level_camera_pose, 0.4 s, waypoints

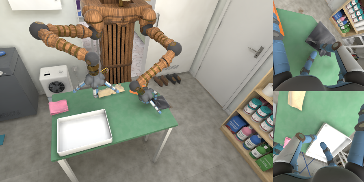R -206 799 753, 0 100 0, 9 0 -100, 22, tips 0 -21 179, 146 0 157, 0 21 179, -146 0 157. L 233 967 876, 62 75 25, 70 -66 28, 22, tips 0 21 179, 146 0 158, 0 -21 179, -145 0 158. Base. Camera 1860, 7 70 71, 100 -9 0
R449700438500600500509500400022t500500500i500500500m500500500r500500500 L558742469562575525570434528022t500500500i500500500m500500500r500500500 B500500500

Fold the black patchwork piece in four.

L559726469540590516584457534022i501500500
